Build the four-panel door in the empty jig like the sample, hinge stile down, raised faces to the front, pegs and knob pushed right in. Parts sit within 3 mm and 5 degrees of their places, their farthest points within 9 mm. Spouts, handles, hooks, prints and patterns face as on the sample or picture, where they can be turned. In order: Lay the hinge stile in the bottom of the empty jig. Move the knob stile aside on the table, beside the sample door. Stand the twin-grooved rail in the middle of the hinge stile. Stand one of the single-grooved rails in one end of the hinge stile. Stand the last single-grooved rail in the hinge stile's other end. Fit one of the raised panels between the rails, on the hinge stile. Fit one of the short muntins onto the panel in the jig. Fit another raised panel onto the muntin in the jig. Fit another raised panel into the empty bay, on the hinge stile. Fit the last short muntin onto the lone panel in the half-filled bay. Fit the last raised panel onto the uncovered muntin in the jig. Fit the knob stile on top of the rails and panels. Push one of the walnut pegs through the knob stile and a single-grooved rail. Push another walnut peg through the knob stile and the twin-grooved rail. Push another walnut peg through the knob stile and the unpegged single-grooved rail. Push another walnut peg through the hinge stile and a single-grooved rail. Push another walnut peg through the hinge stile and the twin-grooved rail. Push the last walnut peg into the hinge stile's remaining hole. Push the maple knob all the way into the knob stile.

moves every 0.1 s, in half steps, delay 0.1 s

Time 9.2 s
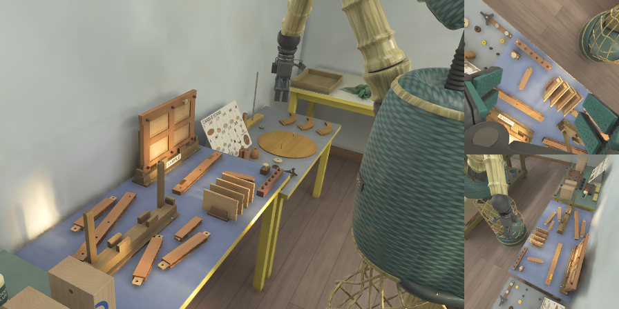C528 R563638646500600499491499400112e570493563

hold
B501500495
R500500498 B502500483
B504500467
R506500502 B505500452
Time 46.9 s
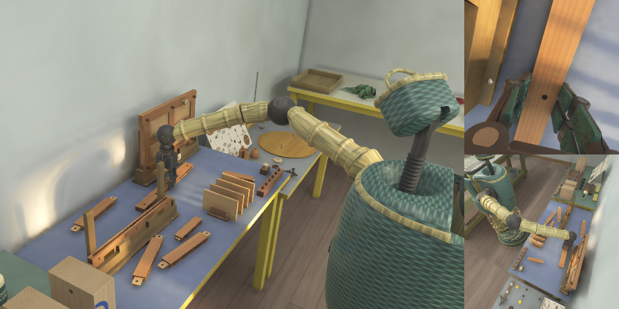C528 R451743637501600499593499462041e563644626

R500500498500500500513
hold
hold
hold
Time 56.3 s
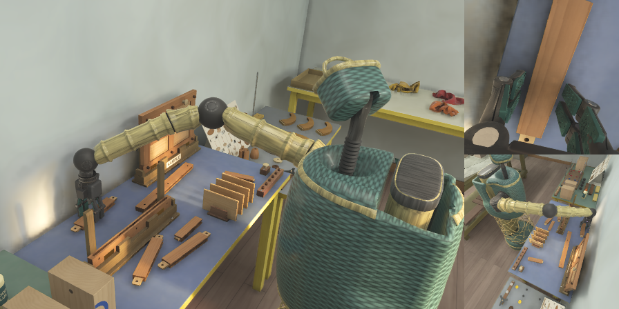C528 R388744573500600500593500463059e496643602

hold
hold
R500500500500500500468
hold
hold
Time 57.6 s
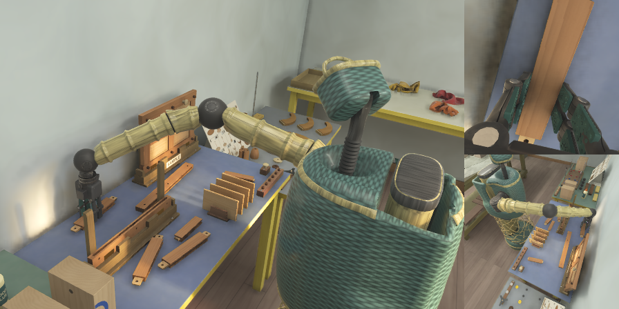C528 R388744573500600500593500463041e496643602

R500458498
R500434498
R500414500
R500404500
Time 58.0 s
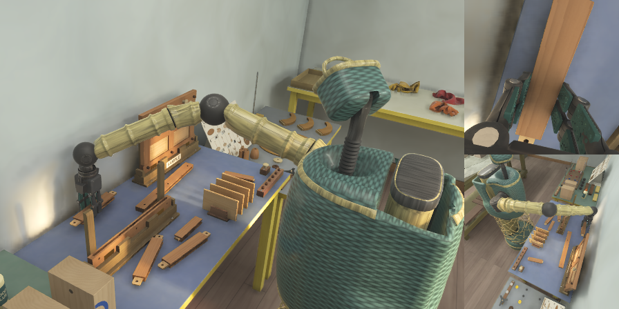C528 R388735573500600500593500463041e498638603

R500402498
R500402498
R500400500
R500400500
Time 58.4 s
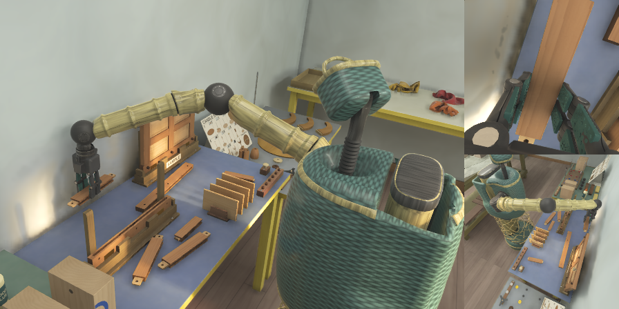C528 R388714573500600500593500463041e501628602

R500400498
R500402498
R500404498
R500414500e507464480
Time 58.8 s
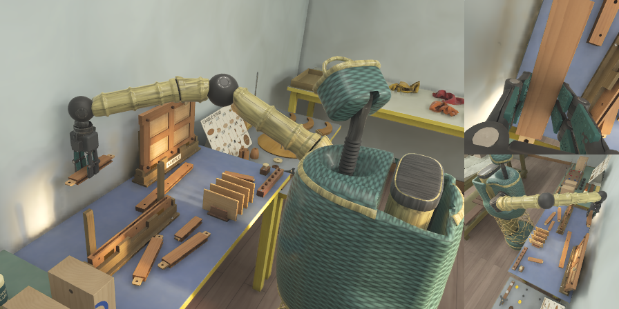C528 R388692573500600500593500463041e504619600

R500428500
R500452498
R500474500
R500490502
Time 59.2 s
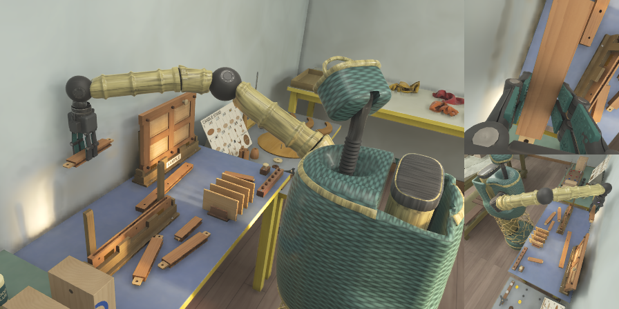C528 R387677573500600500593500463041e505613597

hold
hold
hold
hold
B496500500
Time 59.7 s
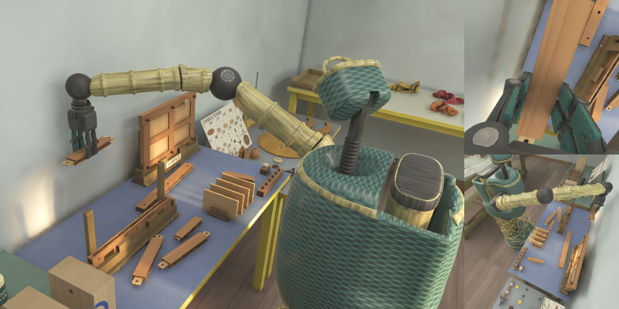C528 R387675573500600500593500463041e505612596

B485500500
B471500500
B458500500
B448500500
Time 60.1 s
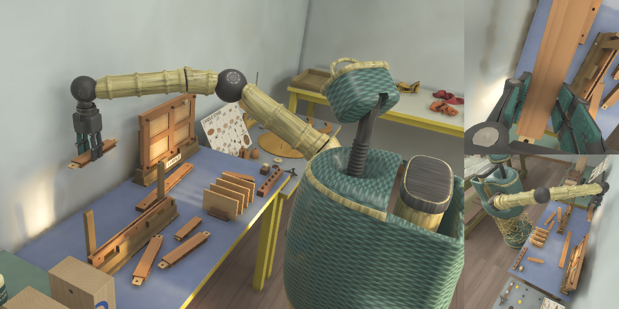C528 R395676569501600500593499463041e511613593

B444500500
B446500500
B453500500
B463500500
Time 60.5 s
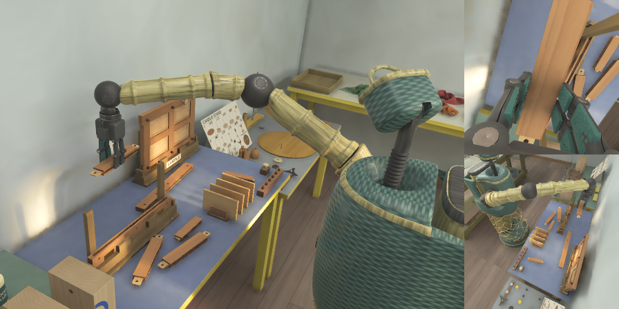C528 R416675558500600500593500463041e532612583

B477500500
hold
hold
hold
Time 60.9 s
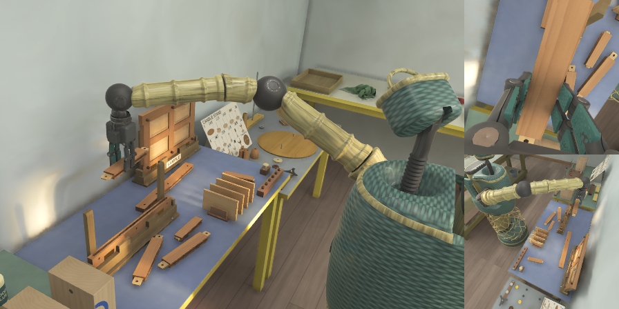C528 R423675554500600500593500463041e541612578

hold
hold
hold
hold
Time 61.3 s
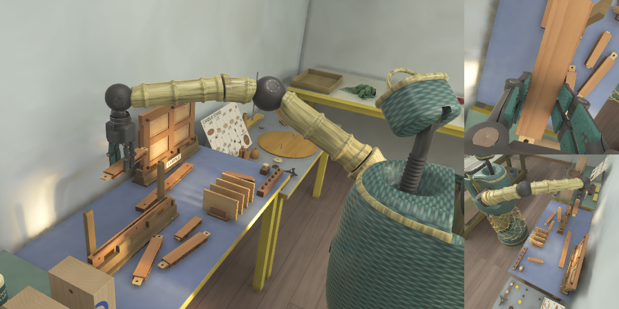C528 R423675554500600500593500463041e541612578

hold
hold
R502500498502498502500
R504500498502494504500
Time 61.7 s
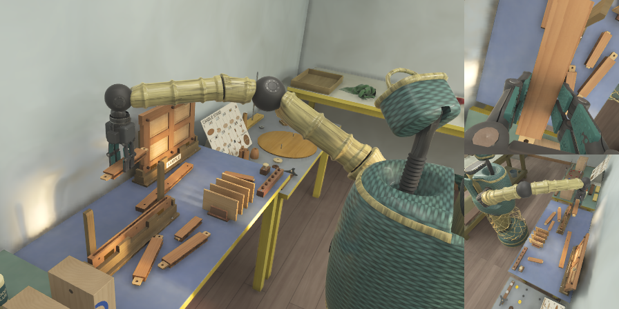C528 R423675555500600500593500463041e541612578

R510500495507488512500
R516500491511482517500
R521500487513478519500
R521502487515476521500
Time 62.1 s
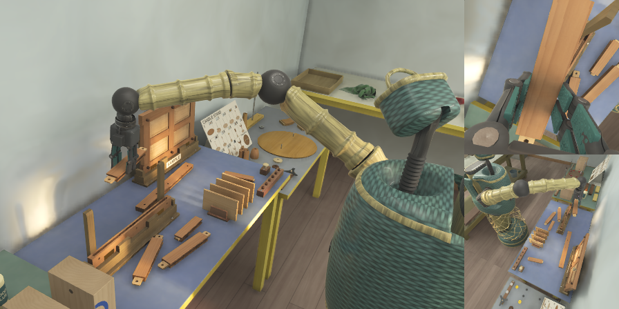C528 R426676553490599506596511474041e546607581

R519506485517474521500
R519508487517474521500
R519508485519476521500
R519506487521476521500
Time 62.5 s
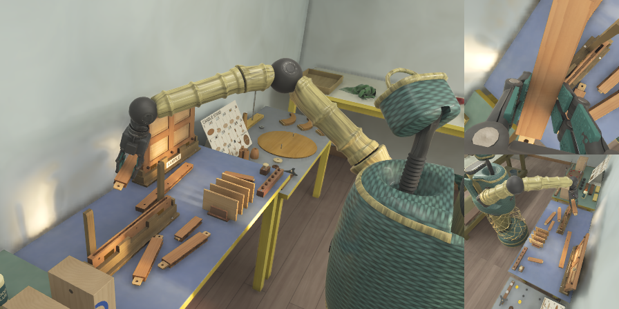C528 R430678550472595515596529495041e554598585

R519508485521476519500
R517510485523478519500
R517510485525478519500
R517510485525478517500
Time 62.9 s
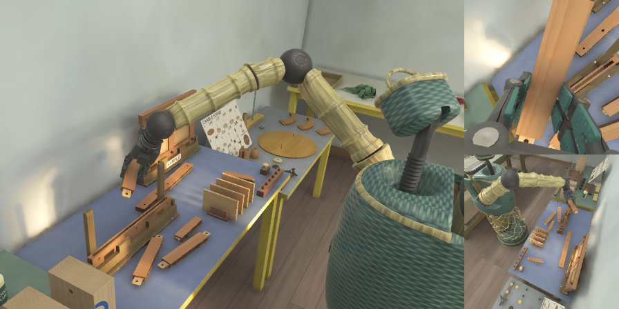C528 R434680548455586524589542518041e561589584

R517510487525480517500
R515512487527480517500
R517512485529480516500
R517512485529482514500
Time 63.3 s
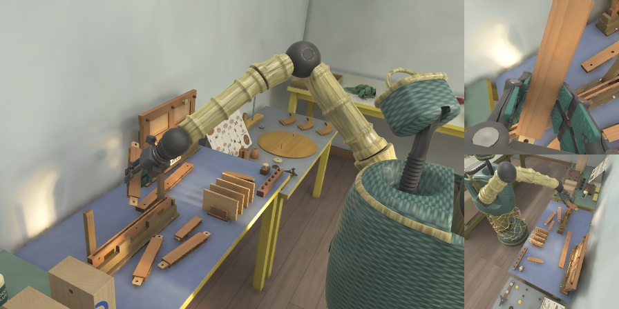C528 R438683545440574531578547541041e564581576

R515512487531484514500
R513514487531484514500
R513514485531486514500
R515514487533486514500
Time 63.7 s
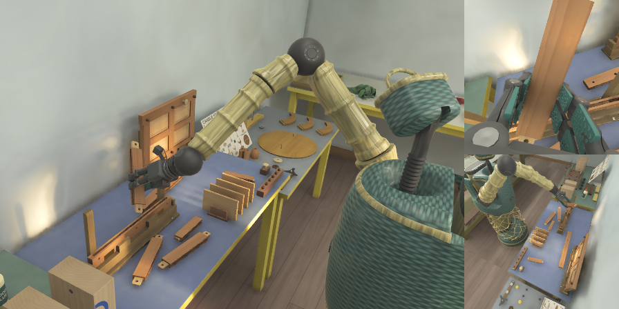C528 R441686542428558537567544560041e565576566

R513516487533488514500
R513518487533488514500e473518483
R511518487535490514500e467536514
R509520489535492514500e461548524
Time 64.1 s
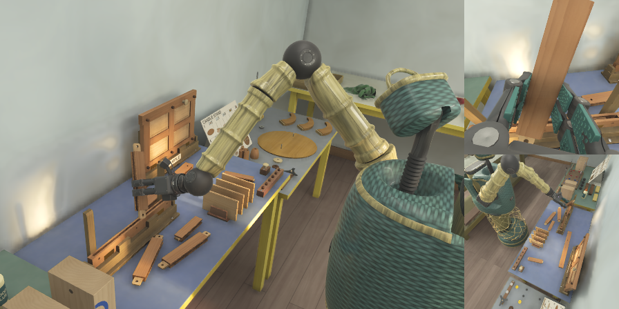C528 R444689539419540542556533576041e561577559

R508520492535492514500e460546510
R505520490535494514500e458546504
R502522492537496514500e456550496
R496524498537496512500e456554498
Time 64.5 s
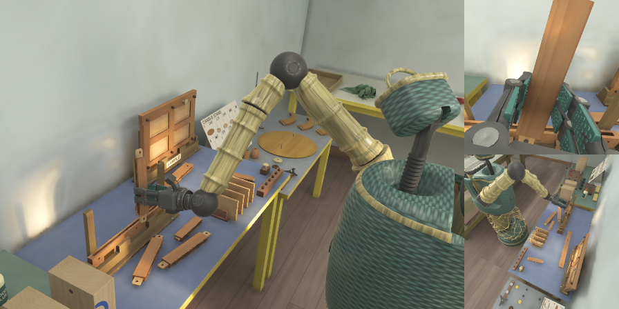C528 R446694537413520545549517586041e552587562

R488522505533498512500e459550490
R482518509529500510500e464548494
R475518511518500505500e473548517
R471516516506500502500e483538525
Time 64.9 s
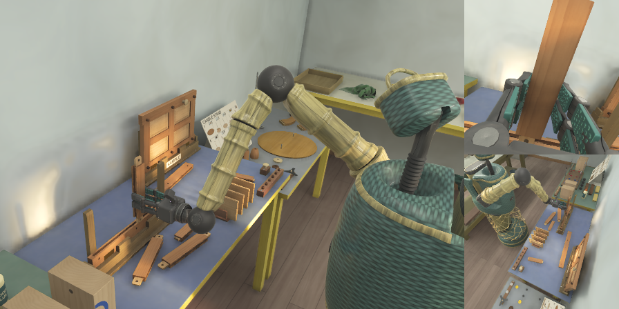C528 R442698538411502546546500589041e543598561

R479512515
R488504505
R496502500
hold
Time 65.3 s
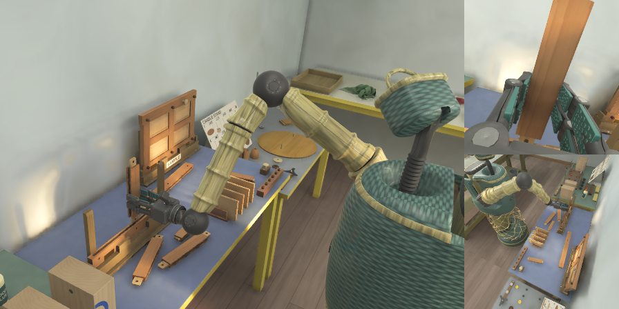C528 R438700540411501546546499589041e541604564

hold
hold
R500498498
hold
R500502500
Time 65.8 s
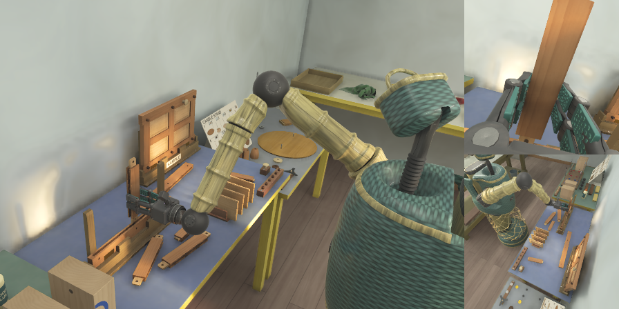C528 R438701540411501546546499589041e541604564

R500508498502500502500
R500514496
R498520498
R500522500
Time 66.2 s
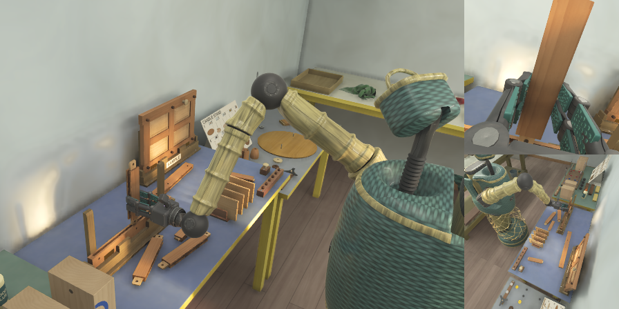C528 R438703540411500546546499589041e540605564

R502526500
R498530502
hold
hold
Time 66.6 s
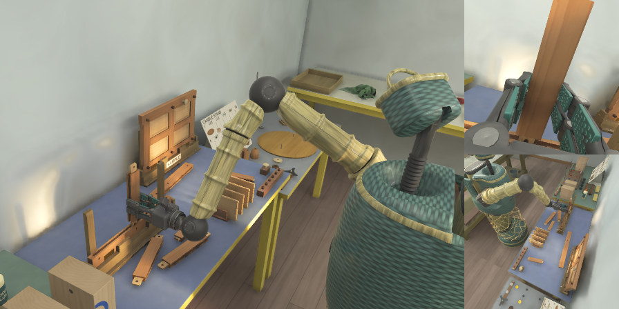C528 R438705540411499546546499589041e538608564

hold
R500518502
R500524502
R498534502e488518493
R498542500
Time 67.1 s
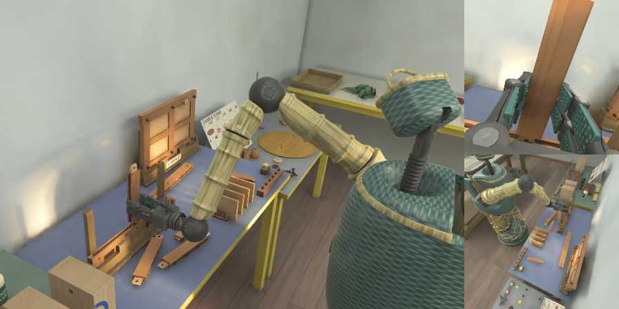C528 R438706540411498546546499589041e537609564

R498538500
R498532500
R498528502
hold
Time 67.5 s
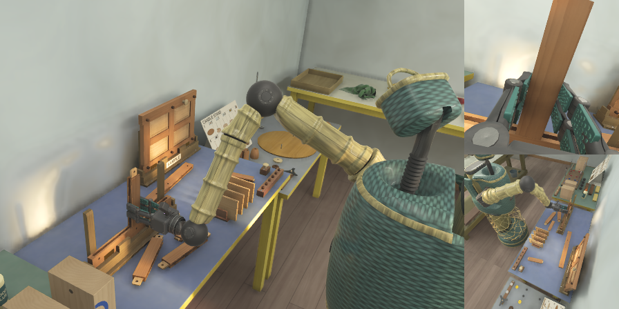C528 R438709540411498546546499589041e536612563

hold
R498514500
R498504500498498496515
R498502500
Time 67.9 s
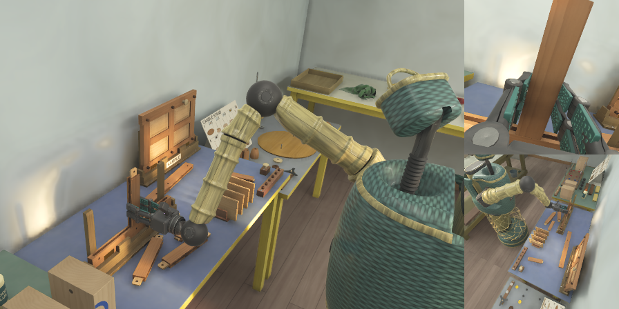C528 R438709540411499546546499589041e536612563

R500500500
hold
hold
hold
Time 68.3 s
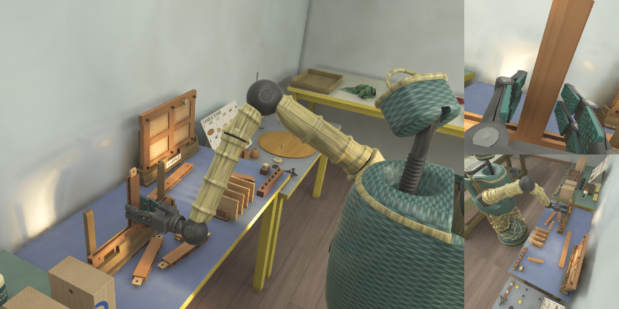C528 R438710540411500546546499589056e536611564

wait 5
R506502498
R514502493
R525500487498500498500e504490494
R535498480496502496500e506486496
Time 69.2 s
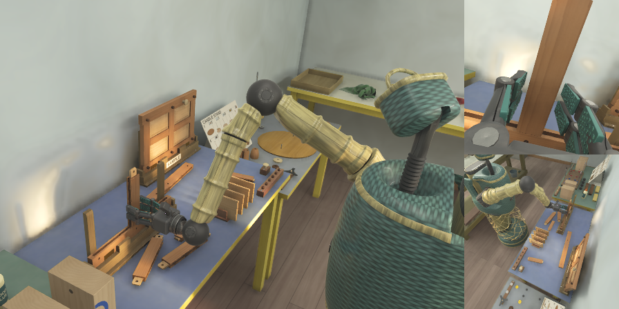C528 R439710539411500546546499589056e536611564

R531500480486502493500e511490515
R523504485473502489500e520486539
R517504489467502486500e523490547
R513504485465504486500e523492549
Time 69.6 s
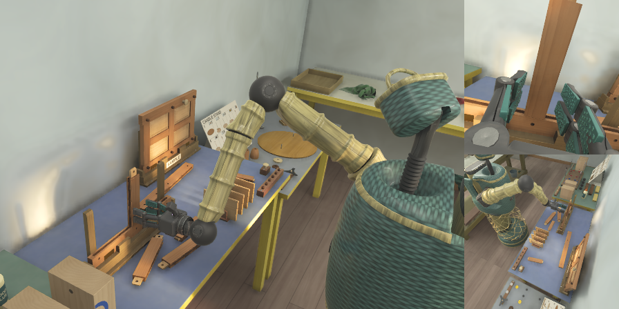C528 R446710535412510546547507588056e539608567

R511506483465504484500
R509508483467506484500
R507508486467508484500
R507510482467508484500
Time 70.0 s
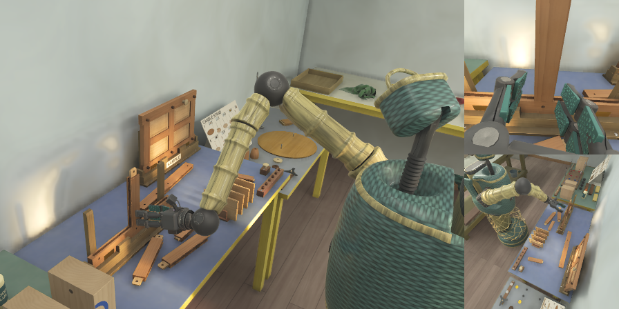C528 R449711532416532544552523582056e543607577

R505514484467508484500
R505514484469510484500
R503514484469512484500e505514524
R501514484469514484500
